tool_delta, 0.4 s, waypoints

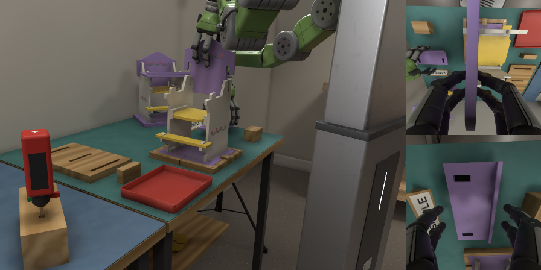R 84 343 1369, -8 99 -14, 86 -1 -51, 111, tips 19 -63 147, 18 64 147, -18 64 147, -18 -64 147. L 8 96 1125, -16 98 10, -51 1 -86, 2, tips 18 8 146, 18 -10 146, -18 -10 146, -18 8 146. Base. Camera 1179, 1 29 96, 100 -5 0

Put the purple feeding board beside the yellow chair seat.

R503500520501500500492t500501499i500495499m500495499r500504499 L504501523498500500498t500473483i500541470m500541471r500461472 B500500500
